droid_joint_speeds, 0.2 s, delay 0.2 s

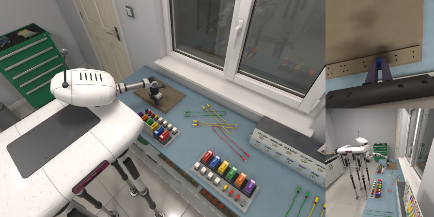R joints -83 92 99 108 91 81 -25, 657 233 34, 1 0 -100, -1 -100 0, 11. Torso joints 596. Base. Camera 6 -587 1127, 43 51 -75, 67 -73 -10

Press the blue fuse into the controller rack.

[-0.02, 0.11, -0.13, 0.06, -0.14, 0.09, -0.02, 1.00, 0.000, 0.000, 0.000, 0.00]
